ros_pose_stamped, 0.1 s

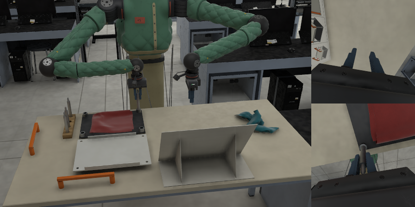R 436 -93 110, 0 0 -100, 0 -100 0, 17. L 734 174 227, 0 0 -100, -100 5 0, 38. Base. Camera 2310 -170 1029, -88 9 -46, 11 99 -2
right_pose: {position: {x: 0.4359, y: -0.0928, z: 0.1096}, orientation: {x: 1.000, y: 0.000, z: -0.002, w: 0.000}}
right_gripper: {position: 0.0174}
left_pose: {position: {x: 0.7338, y: 0.1744, z: 0.2270}, orientation: {x: -0.690, y: 0.724, z: -0.001, w: 0.001}}
left_gripper: {position: 0.0376}
base: {forward: 0.0000, left: 0.0000, turn_left: 0.000}

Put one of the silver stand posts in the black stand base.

right_pose: {position: {x: 0.4358, y: -0.0928, z: 0.1094}, orientation: {x: 1.000, y: 0.000, z: -0.002, w: -0.001}}
right_gripper: {position: 0.0444}
left_pose: {position: {x: 0.7337, y: 0.1744, z: 0.2271}, orientation: {x: -0.690, y: 0.724, z: -0.001, w: 0.001}}
